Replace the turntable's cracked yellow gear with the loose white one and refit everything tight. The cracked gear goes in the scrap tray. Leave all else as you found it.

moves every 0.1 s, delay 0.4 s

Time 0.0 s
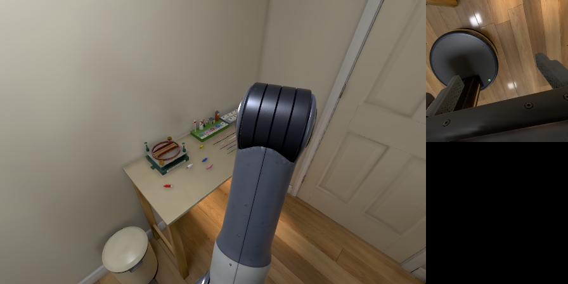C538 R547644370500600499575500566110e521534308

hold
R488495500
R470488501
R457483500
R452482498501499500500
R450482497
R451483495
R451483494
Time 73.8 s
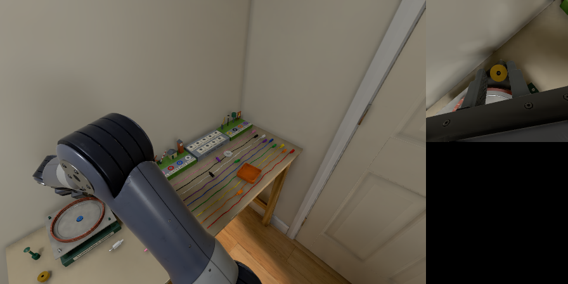C538 R391640361489589545597500524032e463544301

R500499500
R500499500501492501500
R499499501500471501500
R498499501500453501500
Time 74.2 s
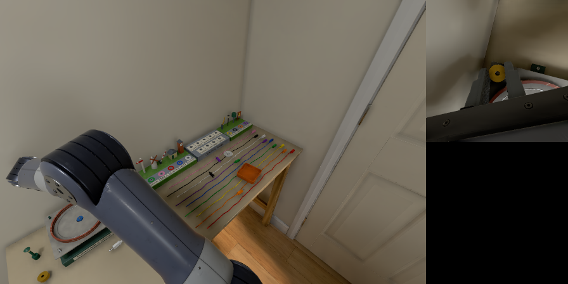C538 R392641361515588544595499470024e452552303

R498499500500450501500
R498499500500453501500
R498499500500458501500
R499499500501464501500
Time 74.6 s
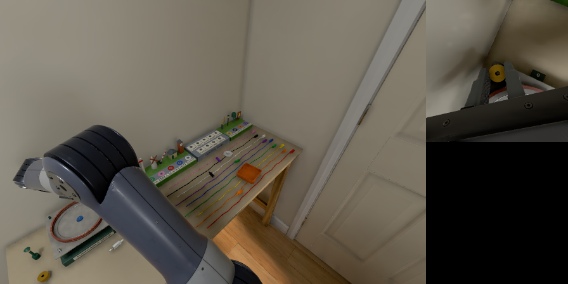C538 R392641361502588547600499498024e455549302

R499499500501466501500
R499499500501467501500
R499499500501467501500
R499499499501467500500
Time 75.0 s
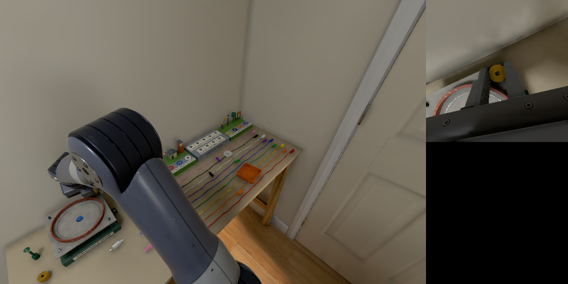C538 R391641361472589536579500562024e466542302

R500499499501465500500
R500499499501460500500
R500499499501458500500
R501499499501471501500
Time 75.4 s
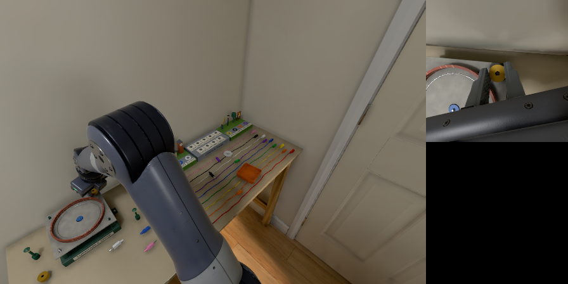C538 R391641360457588517538500592024e470541306

R501499499500489501500
hold
hold
R500499500500500500500
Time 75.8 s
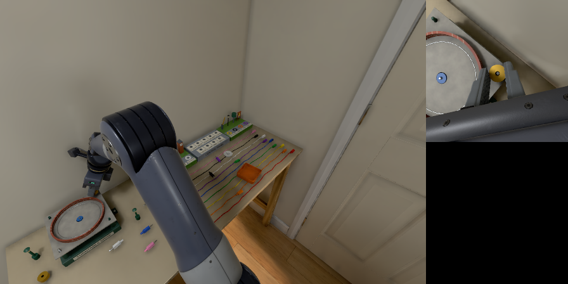C538 R391641359454589491481500598024e470545313

R501499500500500500510
R501499500500500500508
hold
hold
R501500499500501500500
